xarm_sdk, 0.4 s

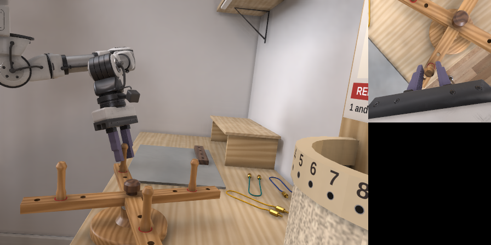R 483 -395 127, 18 -30 -94, -85 -52 0, 30. Base. Camera 247 -1033 331, 53 83 -16, 85 -52 9
arm.set_servo_cartesian([482.5, -395.5, 126.5, 180.0, -20.4, -58.6])
arm.set_gripper_position(229)
base.move(0.0, 0.0, 0.0)

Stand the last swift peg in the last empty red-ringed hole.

arm.set_servo_cartesian([482.7, -394.5, 131.5, 180.0, -20.4, -58.5])
arm.set_gripper_position(295)
